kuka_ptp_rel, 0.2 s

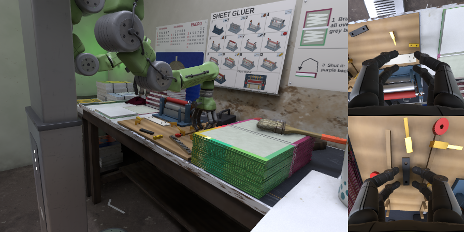R joints -6 -19 54 63 138 122 47, 456 -153 899, 0 0 -100, -12 99 0, 27, tips 18 -21 147, 18 21 147, -18 21 146, -18 -22 146. L joints 0 -46 70 94 107 162 8, 345 203 1017, 0 0 -100, 16 99 0, 32, tips 18 24 147, 18 -24 147, -18 -24 147, -18 24 146. Torso joints 828. Base. Camera -251 -766 1185, 63 74 -25, 77 -64 5

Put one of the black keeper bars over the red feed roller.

R: PTP_REL {A1 -0.01, A2 0.21, A3 -0.17, A4 -0.13, A5 0.08, A6 -0.14, A7 0.09}
R: GRIP(27.1)
L: GRIP(31.7)
